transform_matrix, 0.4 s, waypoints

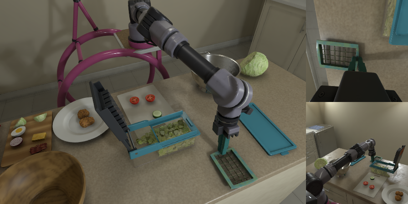R 240 -922 930, -1 -14 -99, 7 99 -14, 8. Camera -109 -1206 1530, 24 70 -67, 93 -36 -5
matrix: -0.997 0.071 -0.009 0.240 0.071 0.988 -0.139 -0.922 -0.001 -0.140 -0.990 0.930; gripper: 0.008

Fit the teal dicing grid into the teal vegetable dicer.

matrix: -0.921 -0.390 -0.002 0.178 -0.387 0.914 -0.120 -0.889 0.049 -0.110 -0.993 1.040; gripper: 0.000
